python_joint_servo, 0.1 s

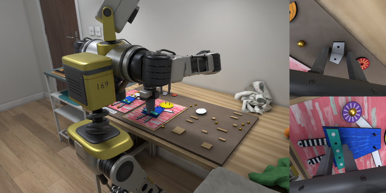R joints 83 6 -106 112 77 -77 14, 276 37 45, 0 0 -100, 100 8 0, 21. L joints 83 26 -104 65 91 -72 73, 546 173 28, 0 0 -100, 55 -84 0, 39. Torso joints 390. Base. Camera -427 -668 555, 63 67 -40, 72 -70 -3
right.servo_j([1.455, 0.102, -1.857, 1.952, 1.348, -1.343, 0.237])
right.gripper.move(0.021)
left.servo_j([1.447, 0.452, -1.810, 1.142, 1.590, -1.257, 1.278])
left.gripper.move(0.039)
torso.move(0.390)
base.move(0.000, 0.000, 0.000)

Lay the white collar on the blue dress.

right.servo_j([1.451, 0.101, -1.861, 1.947, 1.345, -1.340, 0.234])
right.gripper.move(0.016)
left.servo_j([1.436, 0.448, -1.810, 1.132, 1.585, -1.247, 1.275])
